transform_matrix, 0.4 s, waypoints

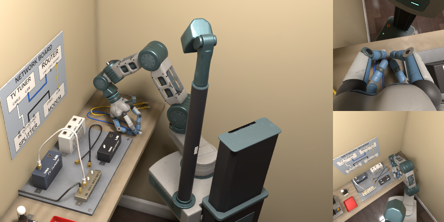R 398 115 26, -52 -31 -80, 13 90 -43, 18, tips 0 -19 157, 19 0 157, 0 18 157, -15 0 155. Base. Camera -909 912 1312, 64 -47 -61, -55 -83 7
matrix: -0.847 0.129 -0.516 0.398 0.323 0.896 -0.305 0.115 0.423 -0.425 -0.800 0.026; gripper: 0.018; thumb: 0.000 -0.019 0.157; index: 0.019 0.000 0.157; middle: 0.000 0.018 0.157; ring: -0.015 0.000 0.155
base: 0.000 0.000 0.000

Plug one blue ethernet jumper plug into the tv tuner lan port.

matrix: -0.844 0.120 -0.522 0.337 0.318 0.897 -0.306 0.079 0.432 -0.424 -0.796 0.024; ring: -0.028 0.000 0.161
